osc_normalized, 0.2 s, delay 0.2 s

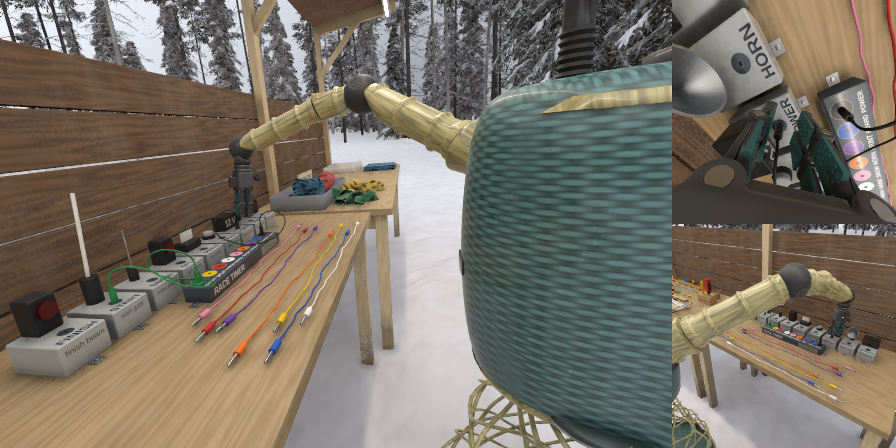R 932 -488 120, 8 10 -99, -77 64 0, 30. Base. Camera 251 591 368, 28 -92 -26, -96 -26 -9

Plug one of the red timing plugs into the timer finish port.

[-0.137, -0.119, 0.166, -0.124, 0.108, 0.166, 0.47, 0.000, 0.000, 0.000]
